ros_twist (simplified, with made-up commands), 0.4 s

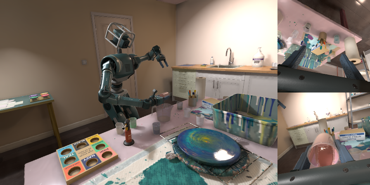R 491 -160 191, 43 90 3, 90 -43 -1, 55. L 408 246 389, 49 -13 -86, 26 97 0, 87. Base. Camera 742 -1252 539, -39 88 -26, 92 38 -7

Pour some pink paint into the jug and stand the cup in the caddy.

right_twist: {linear: {x: 0.000, y: 0.000, z: 0.000}, angular: {x: 0.00, y: 0.00, z: 0.00}}
right_gripper: {position: 0.048}
left_twist: {linear: {x: 0.000, y: 0.000, z: 0.000}, angular: {x: 0.00, y: 0.00, z: 0.00}}
left_gripper: {position: 0.087}
cmd_vel: {linear: {x: 0.000, y: 0.000}, angular: {z: 0.000}}
